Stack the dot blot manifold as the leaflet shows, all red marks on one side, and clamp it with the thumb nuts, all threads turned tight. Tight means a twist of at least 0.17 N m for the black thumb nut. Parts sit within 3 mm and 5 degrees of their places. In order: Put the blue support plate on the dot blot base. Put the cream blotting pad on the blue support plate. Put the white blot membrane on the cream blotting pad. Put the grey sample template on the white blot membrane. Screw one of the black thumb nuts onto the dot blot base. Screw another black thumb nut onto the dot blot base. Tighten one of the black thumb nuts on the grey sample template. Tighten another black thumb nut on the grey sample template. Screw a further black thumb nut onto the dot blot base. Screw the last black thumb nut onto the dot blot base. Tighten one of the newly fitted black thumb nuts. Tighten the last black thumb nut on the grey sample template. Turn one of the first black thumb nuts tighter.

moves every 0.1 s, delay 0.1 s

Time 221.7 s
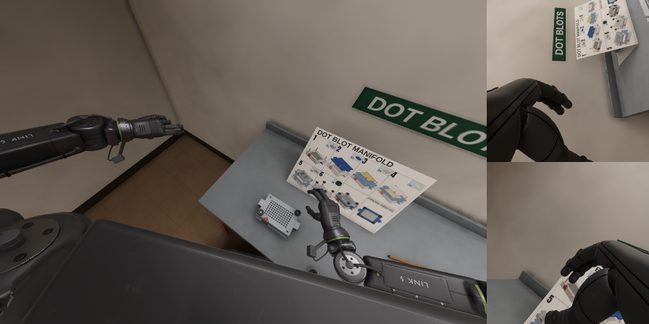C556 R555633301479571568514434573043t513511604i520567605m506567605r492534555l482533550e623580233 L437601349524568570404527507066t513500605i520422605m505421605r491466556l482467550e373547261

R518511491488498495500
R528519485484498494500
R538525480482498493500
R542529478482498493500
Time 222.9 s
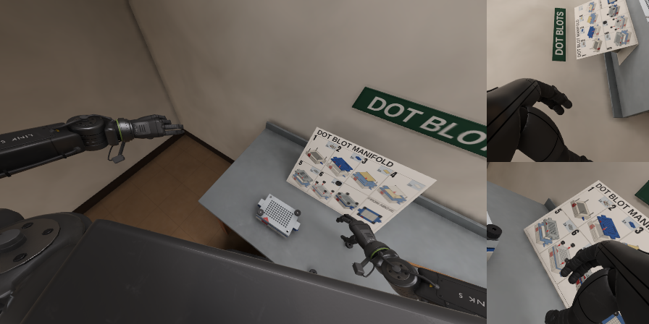C556 R593661282492597523498477597042t513512605i520566605m506566605r492534555l482533550e627563219 L437601349524568570404527507066t513500605i520422605m505421605r491466556l482467550e373547261

R536528481484497495500
R527523485486498495500
R517518491490499496500
R510514495493499497500
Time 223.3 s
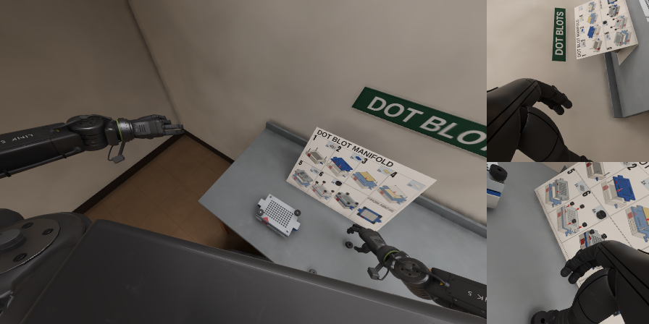C556 R604671275498600505494495600042t513512605i520566605m506566605r492534555l482533550e627564219 L437601349524568570404527507066t513500605i520422605m505421605r491466556l482467550e372547261

R505508497e500504507
Re501499505
R500500499500500500500
hold
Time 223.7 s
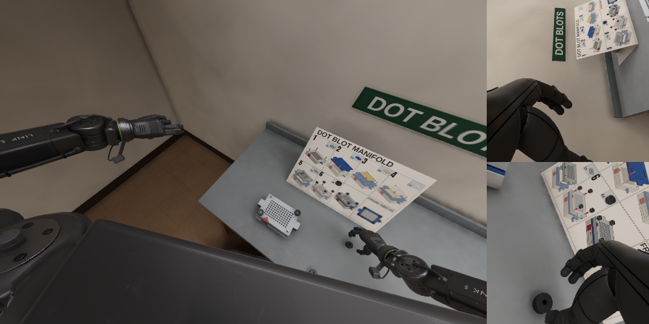C556 R607673274500600500493500600042t513512605i520566605m506566605r492534555l482533550e627564221 L437600349524568570404527507066t513500605i520422605m505421605r491466556l482467550e373547261

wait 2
R500500499
hold
R500505499
R500513498
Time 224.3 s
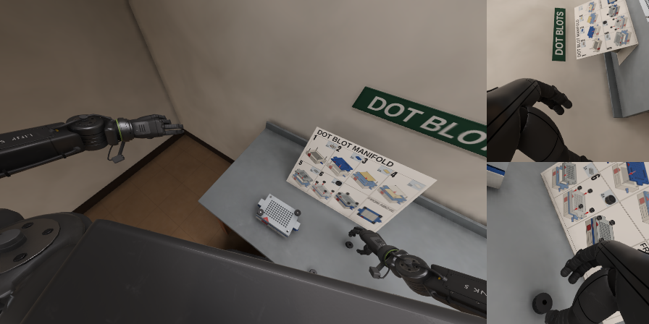C556 R606674275499600500493500600042t513512605i520566605m506566605r492534555l482533550e627564222 L437600349524568570404527507066t513500605i520422605m505421605r491466556l482467550e373547261

R500520498
R500522499
R500520499
R500516499
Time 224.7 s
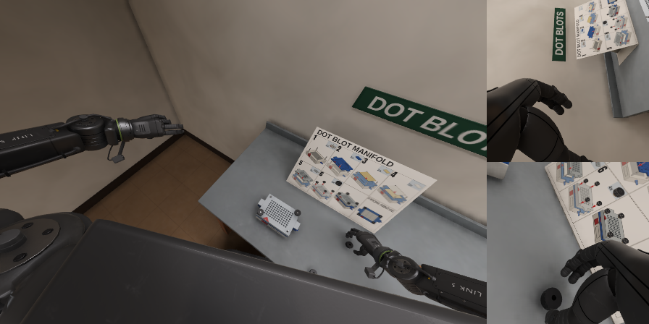C556 R606681274499600500493500600042t513512605i520566605m506566605r492534555l482533550e626570225 L437600349524568570404527507066t513500605i520422605m505421605r491466556l482467550e372547261

R500512499t500505500i500495500m500495500
R499509499
R500505499t500505500i500495500m500495500
Rt500504500i500495500m500495500
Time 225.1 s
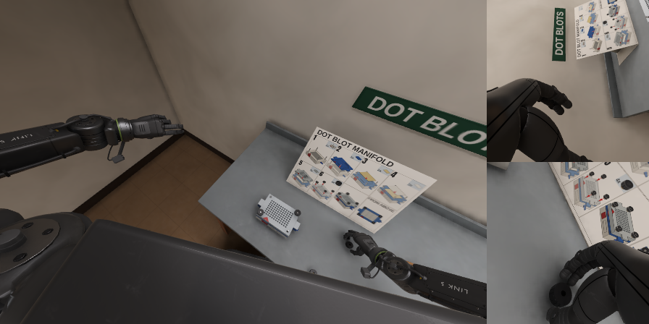C556 R606684274499600500493500600033t513516605i520562605m506562605r492534555l482533550e625573227 L437600349524568570404527507066t513500605i520422605m505421605r491466556l482467550e373547261

Rt500504500i500495500m500495500
R500500499t500504500i500495500m500495500
Rt500504500i500495500m500495500
Rt500505500i500495500m500495500
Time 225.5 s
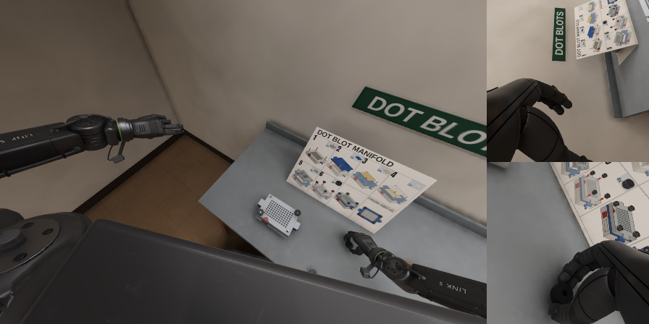C556 R606685274499600500493500600023t513520605i520556605m506556605r492534555l482533550e625573227 L437600349524568570404527507066t513500605i520422605m505421605r491466556l482467550e373547261

Rt500505500i500495500m500495500
Rt499500500i500499500
Rt500505499i499498500m500498499
Rt501510497i499497499m499497498r500500498l501500498
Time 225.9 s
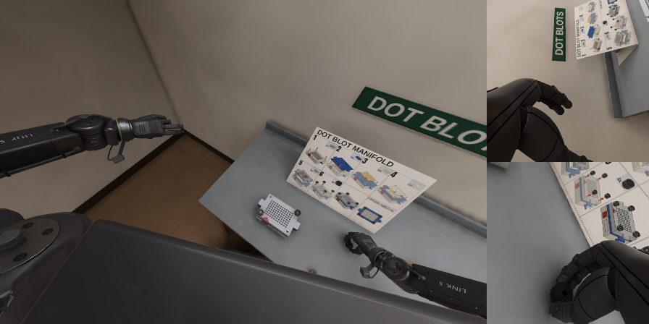C556 R606685274499600500493500600020t512521605i520553606m506553606r492534555l482533550e625573227 L437600349524568570404527507066t513500605i520422605m505421605r491466556l482467550e373547261

R500498499t502514496i499495498m499495497
R500495499r500500497
R500490499t501512497i499492498m500493498l501500498
R500484499r500500498
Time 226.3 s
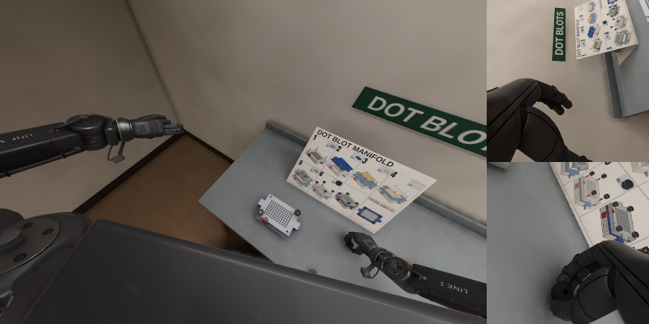C556 R607683274500600500493500600018t513523604i520554605m505553605r492534553l482533548e625572226 L437600349524568570404527507066t513500605i520422605m505421605r491466556l482467550e372547261

R499476499t500512497r500500498l500500498
R500468499
R500460500503500499500r500500498l500500498
R499453503507501499500
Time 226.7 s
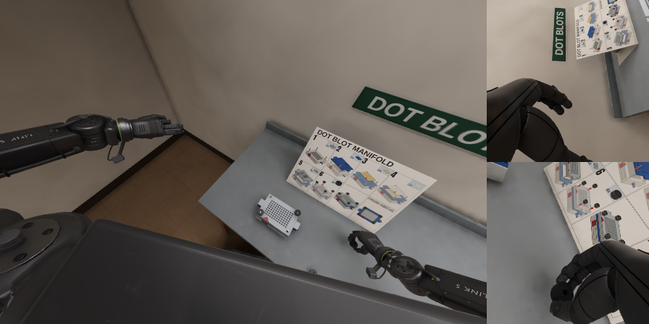C556 R607674274500600501493499600017t512523604i521553606m505552606r492534551l482533546e627564221 L437600349524568570404527507066t513500605i520422605m505421605r491466556l482467550e372547261

R499449508513500499500r500500498l500501498
R498446516517500498500
R498446523519500498500
R497445528519500498500r500501499l500501499
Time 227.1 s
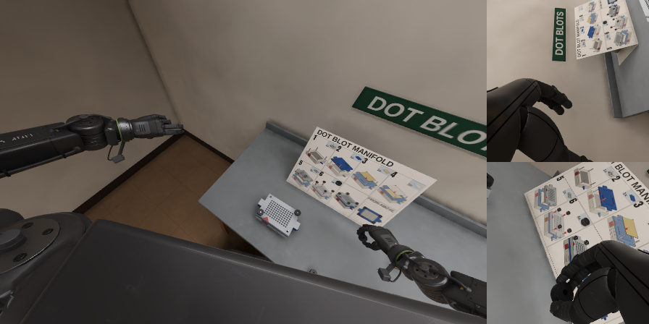C556 R606656279502598517494483598017t512523604i520553606m505552606r492534549l482534544e627555212 L437600349524567570404527507066t513500605i520422605m505421605r491466556l482467550e373547262

R497445530519500499500
R496445531518500499500
R496445532517500499500
R497445532516500499500r500501499
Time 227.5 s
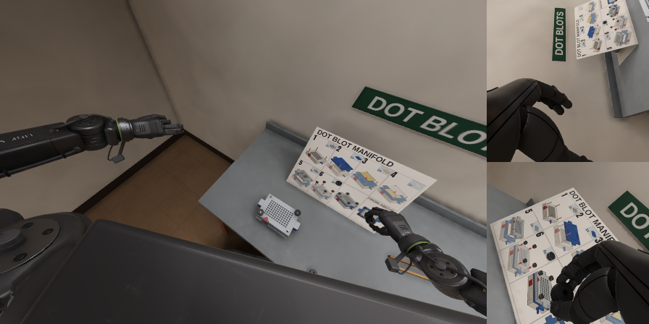C556 R605637291504593537493463593017t512523604i520553606m505552606r492534548l482535543e626549207 L437600349524568570404527507066t513500605i520422605m505421605r491466556l482467550e373547261

R497446532516500498500
R497447532517500498500
R497447532517500498500
R497447532518500498500
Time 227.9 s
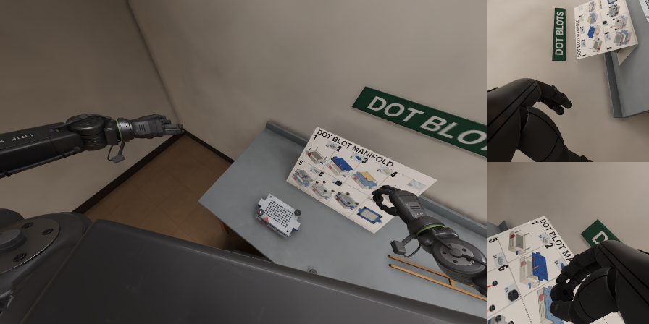C556 R604618303506584554492446584017t512523604i520553606m505552606r492535547l482535543e625547205 L437600349524568570404527507066t513500605i520422605m505421605r491466556l482467550e373547261

R497451529518500498500
R497460524517500499500
R498471517514499499500
R499481510511499499500
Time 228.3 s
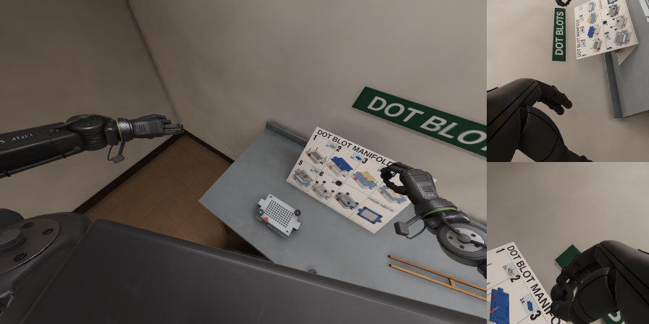C556 R603603312507572569491432572017t512523604i520553606m505552606r492535547l482535543e625548206 L437600349524568570404527507066t513500605i520422605m505421605r491466556l482467550e373547261

R500489505507500499500
hold
hold
R499499499501500500500
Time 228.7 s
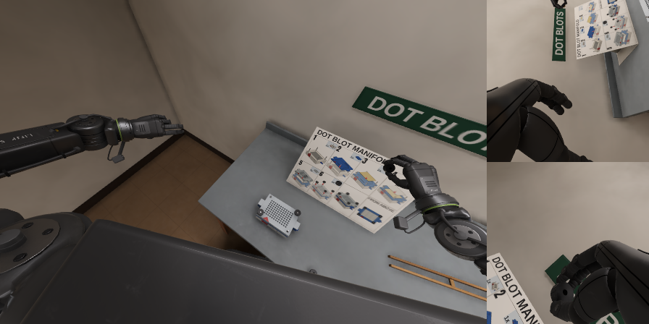C556 R603600314507568573491427568017t512523604i520553606m505552606r492535547l482535543e626548207 L437600349524568570404527507066t513500605i520422605m505421605r491466556l482467550e373547261

hold
hold
hold
B500500497
B498499490
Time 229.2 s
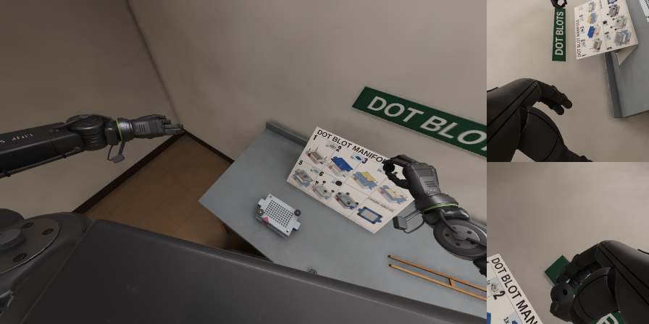C556 R603600314507567574491427568017t512523604i520553606m505552606r492535547l482535543e626548207 L437600349524568570404527507066t513500605i520422605m505421605r491466556l482467550e373547261

B496497479
Rt502513497r499501500 B493496468
B491495457
B489494447
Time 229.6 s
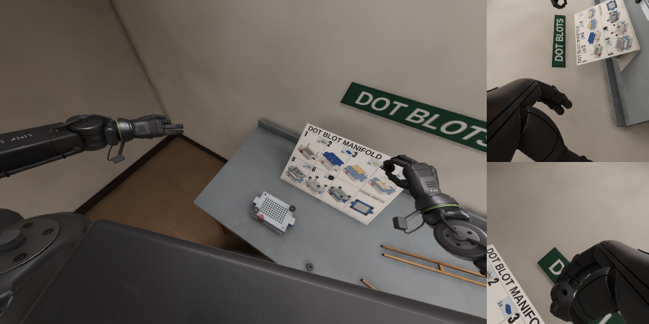C556 R603600314507567574491427568017t513523605i520553606m505552606r491536547l482535543e626548206 L437600349524568570404527507066t513500605i520422605m505421605r491466556l482467550e373547261

B488493438
B486493431
B485492425
B484492420
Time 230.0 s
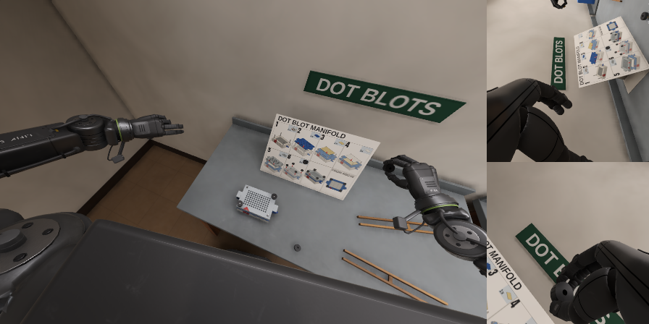C556 R603600314507567574491427568017t513523605i520553606m505552606r491536547l482535543e625548206 L437600349524568570404527507066t513500605i520422605m505421605r491466556l482467550e373547261

B483492418
B483491417
B483491417
B484492419
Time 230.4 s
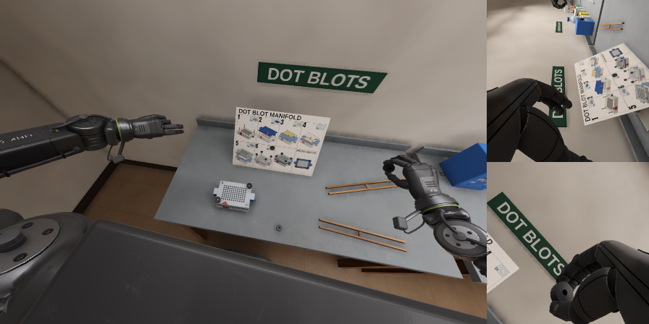C556 R603600314507567574491427568017t513523605i520553606m505552606r491536547l482535543e625548207 L437600349524568570404527507066t513500605i520422605m505421605r491466556l482467550e372547261

B484492423
B485492429
B487493436
B489494444
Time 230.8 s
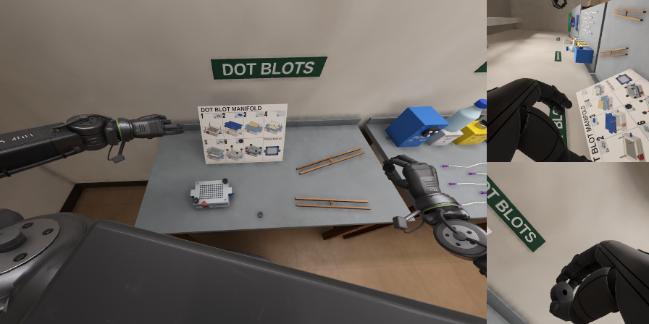C556 R603600314507567574491427568017t513523605i520553606m505552606r491536547l482535543e625548207 L437600349524568570404527507066t513500605i520422605m505421605r491466556l482467550e372547262

B491495453
B493496464
B495497475
B497498486
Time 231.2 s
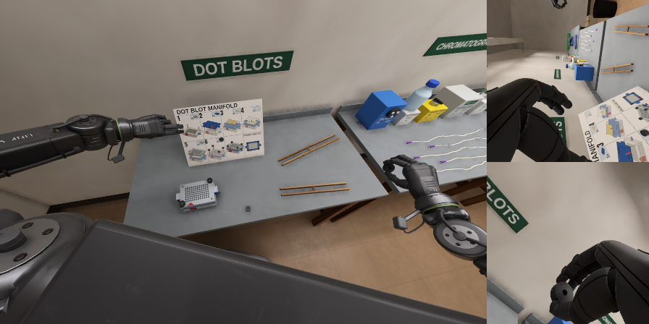C556 R603600314507567574491427568017t513523605i520553606m505552606r491536547l482535543e625548207 L437600349524568570404527507066t513500605i520422605m505421605r491466556l482467550e372547262

hold
hold
hold
L501501498497498499500t500495500i500505500m500505500
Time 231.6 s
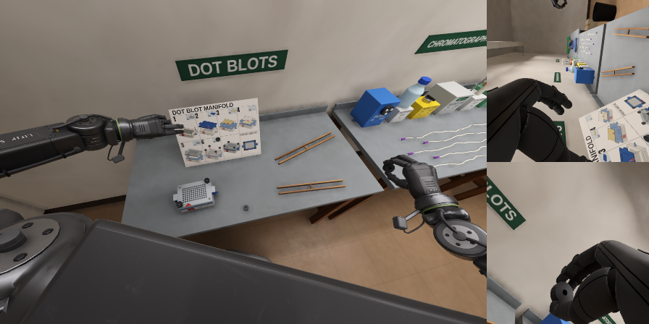C556 R603600314507567574491427568017t513523605i520553606m505552606r491536547l482535543e626548207 L437600349524568570404527507066t513500605i520422605m505421605r491466556l482467550e373547261

L505504496493495497500t500489500i500511500m500511500
L512511492488491495500t500489500i500511500m500512500
L519518489485489494500t500493500i500503500m500503500r500500499
L527527485484487494500t500501500i500501500m500501500r500501500
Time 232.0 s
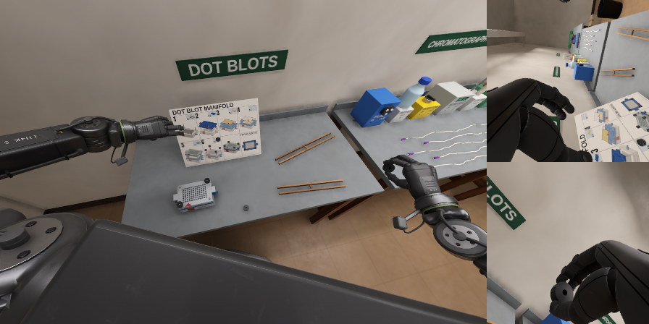C556 R603600314507567574491427568017t513523605i520553606m505552606r491536547l482535543e626548207 L440604347522574563405532495045t513490605i520432606m505432606r491466556l482467550e373547263

L532532482483486494500t500501500i500501500m500501500
Ri498492497 L530531482486488495500t500489499i499507500m500508499r500500499l500500499
L526527483489490496500t500499500i500502500m500502500r500499500l501500500
L523523486492493497500t500494499i500503499m500503499
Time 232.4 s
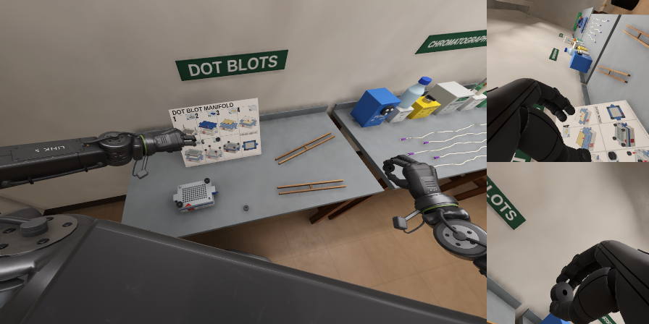C556 R603600314507567574491427568017t513522605i520553605m505552605r491536547l482535543e625548207 L450615342518583553410535476037t513485604i520436606m505436605r491466555l482467549e374550269

L522522486492493498500t500503500i500498500m500498500r500500501l500500501
L527528483490491498500e507527514
L533536479488489498500e509542514
L539543476487487498500e514557513
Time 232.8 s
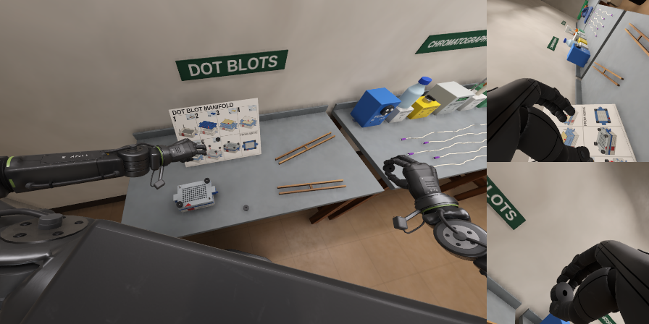C556 R603600314507567574491427568017t513522605i520553605m505552605r491536547l482535543e626548207 L459624336516588545414534463041t513487604i520434606m505434605r491466556l482467550e376559274

Rt500513497i499493498m500495498 L541545475486486498500
L542545474487486499500
L542545474487486499500
L542545474487486499500
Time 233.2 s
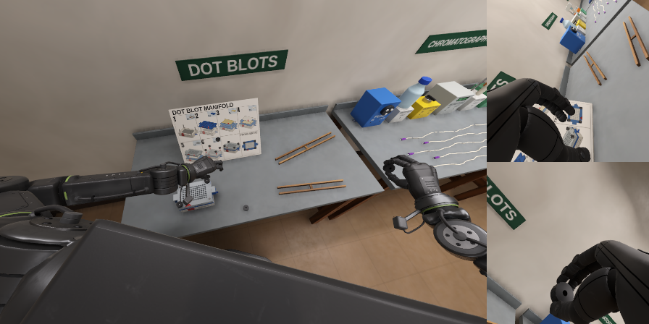C556 R603600314507567574491427568018t512522605i520552605m505552606r491536547l482535543e625548207 L474640328511594532422528444041t513487604i520434606m505434605r491466556l482467550e383581277

L542545475487486500500
L542545475487485500500
L542545476487484501500
L540544476486483502500e550550492
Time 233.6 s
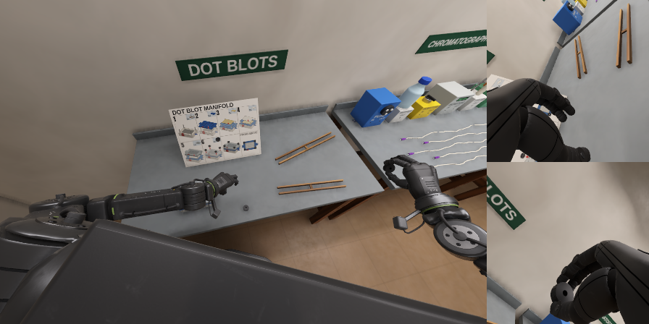C556 R603600314507567574491427568018t512522605i520552605m505552606r491536547l482535543e625548207 L488657319507598519434518427041t513488604i520434606m505434605r491466556l482467550e398603276

L537541478486483502500e551543492
L530534482488484503500e544532493
L522526487490487503500e536523493
L513518492493491502500
